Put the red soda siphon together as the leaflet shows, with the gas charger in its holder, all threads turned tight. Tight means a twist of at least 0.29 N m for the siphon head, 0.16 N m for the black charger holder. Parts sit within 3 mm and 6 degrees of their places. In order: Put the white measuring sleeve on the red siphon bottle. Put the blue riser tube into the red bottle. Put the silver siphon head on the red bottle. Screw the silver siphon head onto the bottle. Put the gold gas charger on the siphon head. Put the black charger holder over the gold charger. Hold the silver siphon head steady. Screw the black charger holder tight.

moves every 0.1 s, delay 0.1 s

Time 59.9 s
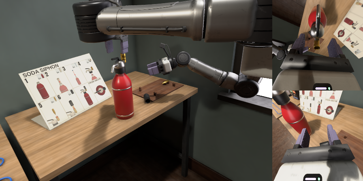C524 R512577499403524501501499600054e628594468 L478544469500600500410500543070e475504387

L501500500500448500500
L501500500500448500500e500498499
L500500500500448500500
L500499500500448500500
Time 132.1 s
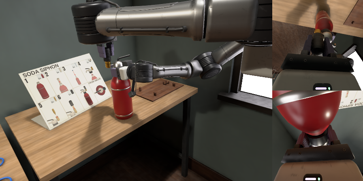C524 R475565472434513574425500433052e579568471 L466547467500600500573500568033e474505386

L500500500500505500500
L500500500500506500500
L500500500500506500500
R500500500500500500500 L500500500500500500500
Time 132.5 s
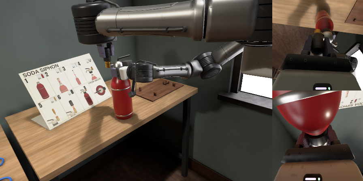C524 R475565472434513574425500433052e579568471 L466547467500600500578500563032e474505386

hold
hold
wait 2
L500500500500501500500
L500500500500503500500
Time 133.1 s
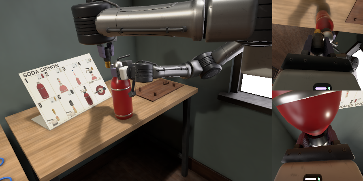C524 R475565472434513574425500433052e579568471 L466547467500600500578500562032e474505386

L500500500500504500500
R500500500500500500518 L500500500500505500520
hold
hold
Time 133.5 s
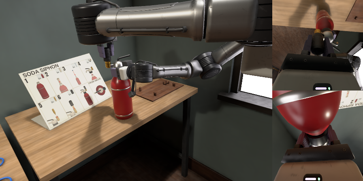C524 R475565472435513574425500434052e579568471 L466547467500600500581500559032e474505386

hold
hold
hold
hold
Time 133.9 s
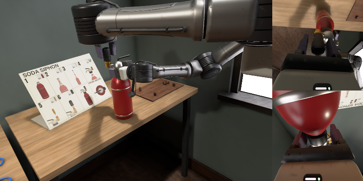C524 R475565472434513574425500434069e579568471 L466547467500600500581500558052e474505386

hold
R503499497 L500495500
R507499493 L500489500
R512497487 L500479500
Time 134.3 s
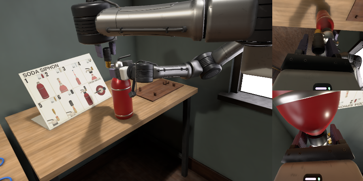C524 R476565471434513574425500433070e579568471 L466545467500600500582500558052e474505386

R516496481 L501472500
R519496477 L502468498501500501500
R521496475 L504469495502500502500
R522496474 L508474487506500504500e493487478
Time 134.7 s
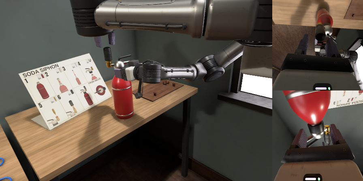C524 R483563463434513574425500433070e582571470 L466533466499600501582500558052e475500386

R522496474 L513480480509500506500e490489468
R521496474 L516484476511500507500
R519496477 L516487478510500507500
R514497484 L512490483508500505500
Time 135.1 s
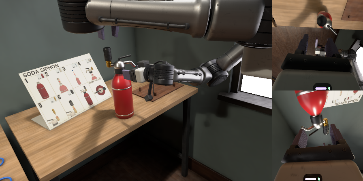C524 R493562451434513574426500433070e585576467 L472525458489598514582500558052e471495374

R508498491 L508494490505500503500
R503499496 L503497495
L501499499501500500500
hold
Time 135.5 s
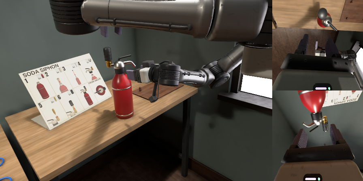C524 R496561448434513574425500433070e586577465 L475522454485597520581500558052e470495366

hold
hold
hold
hold
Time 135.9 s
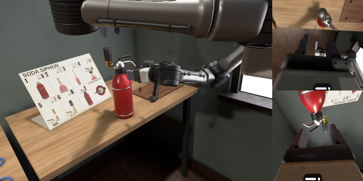C524 R496561448434513574425500433070e586577465 L475522454485597521582500558052e470495366

hold
hold
hold
hold
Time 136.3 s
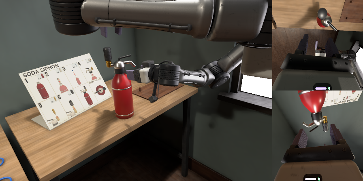C524 R496561448434513574425500433070e586577465 L475522454485597521582500558052e470495366

done
